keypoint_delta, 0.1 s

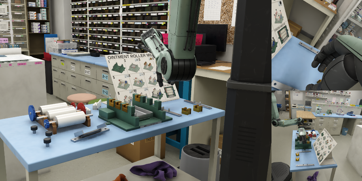R 152 268 1376, -1 99 16, 82 -8 56, 41, tips 19 26 149, 30 86 150, 8 86 150, -14 48 80. Base. Camera 420, 0 22 98, 100 -2 0

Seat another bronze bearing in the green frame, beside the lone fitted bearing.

R555504515506500491500502485t500500500i500500500m500501500r500500500 B500500500
